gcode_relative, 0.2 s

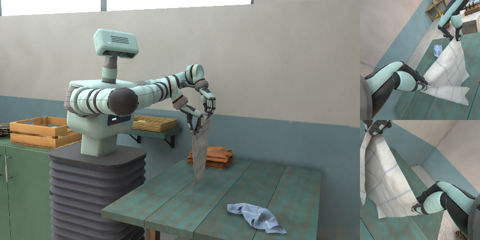R 464 -21 1063, 0 11 -99, 98 22 3, 0, tips 13 31 106, 18 41 105, 4 42 107. L 455 163 1113, 1 0 -100, -92 39 -1, 0, tips 12 -36 105, 19 -40 105, 4 -42 107. Base. Camera 926 -1256 1324, -39 91 -16, 92 40 3

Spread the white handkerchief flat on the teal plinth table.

T1 G91 G1 X-13.7 Y-3.7 Z8.3 A-4.4 B-0.1 C0.4 S0.0
T2 G91 G1 X-9.7 Y2.6 Z-8.7 A-0.3 B0.2 C-6.3 S0.6
